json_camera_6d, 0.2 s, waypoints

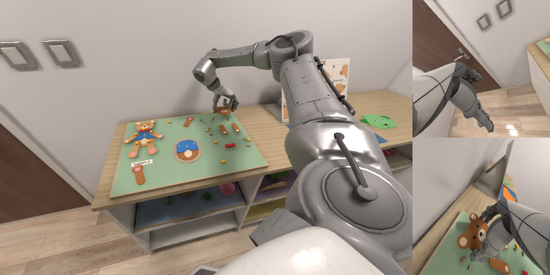R 92 -148 799, -1 74 67, 99 -11 13, 80, tips 11 2 134, 26 98 135, 7 98 135, -11 45 62. L -594 39 199, 0 74 67, 58 55 -61, 104, tips 9 10 133, 25 -112 135, 6 -113 135, -11 -113 131. Base. Head -35 42. Camera 499, 0 -74 -67
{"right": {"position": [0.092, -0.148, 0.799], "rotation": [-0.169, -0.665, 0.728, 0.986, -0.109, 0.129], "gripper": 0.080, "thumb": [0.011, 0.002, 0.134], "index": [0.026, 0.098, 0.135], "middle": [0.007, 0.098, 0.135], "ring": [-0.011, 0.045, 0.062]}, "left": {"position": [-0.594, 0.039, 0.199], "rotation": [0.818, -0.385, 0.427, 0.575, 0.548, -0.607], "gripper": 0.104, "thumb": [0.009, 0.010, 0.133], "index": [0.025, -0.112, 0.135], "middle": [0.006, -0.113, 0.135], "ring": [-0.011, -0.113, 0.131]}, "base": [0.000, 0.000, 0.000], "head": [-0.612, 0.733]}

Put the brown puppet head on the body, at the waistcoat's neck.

{"right": {"position": [0.055, -0.137, 0.770], "rotation": [-0.169, -0.663, 0.729, 0.986, -0.110, 0.128], "gripper": 0.066, "thumb": [0.010, 0.009, 0.135], "index": [0.025, 0.095, 0.136], "middle": [0.007, 0.094, 0.135], "ring": [-0.011, 0.045, 0.062]}, "left": {"position": [-0.595, 0.039, 0.199], "rotation": [0.818, -0.386, 0.426, 0.575, 0.548, -0.607], "gripper": 0.104, "thumb": [0.009, 0.010, 0.133], "index": [0.025, -0.112, 0.135], "middle": [0.006, -0.113, 0.135], "ring": [-0.011, -0.113, 0.131]}, "base": [0.000, 0.000, 0.000], "head": [-0.611, 0.733]}
